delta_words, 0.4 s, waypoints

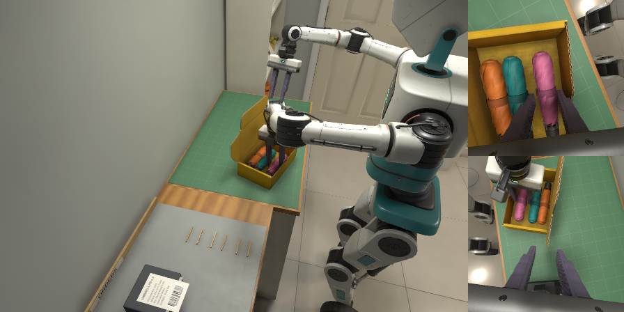R 189 624 1100, -16 95 -26, -83 2 55, 40. L 180 816 884, 8 99 -6, 83 -10 -55, 42. Base. Camera 851, 1 66 75, 100 -1 0

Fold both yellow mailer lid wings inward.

R right 0 L left 22 up 90 near 16 tipaway 2 B500500500
